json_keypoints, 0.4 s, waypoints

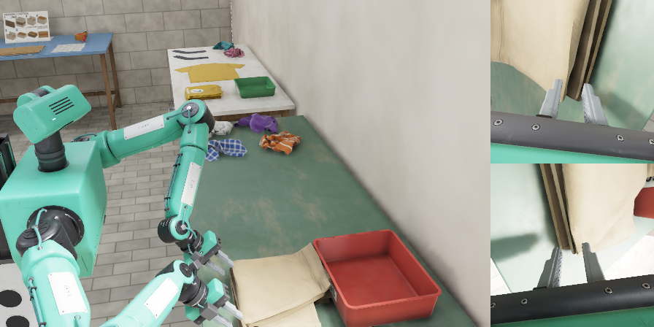R 497 -294 63, 66 2 -75, 75 3 66, 28. L 498 -85 65, 67 2 -75, -75 -2 -67, 28. Base. Camera 429 -1205 968, 11 89 -45, 99 -14 -3
{"right": {"points": [417.8, -297.4, 153.0, 479.0, -295.1, 47.1, 514.7, -293.7, 78.4]}, "left": {"points": [418.2, -87.5, 154.3, 480.0, -85.2, 48.6, 516.1, -84.3, 80.9]}, "base": [0.0, 0.0, 0.000]}

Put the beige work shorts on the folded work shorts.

{"right": {"points": [440.4, -296.2, 239.0, 477.8, -295.2, 122.5, 519.4, -293.8, 145.6]}, "left": {"points": [439.3, -86.6, 241.1, 476.3, -85.2, 124.5, 518.6, -84.1, 147.9]}, "base": [0.0, -0.1, 0.000]}
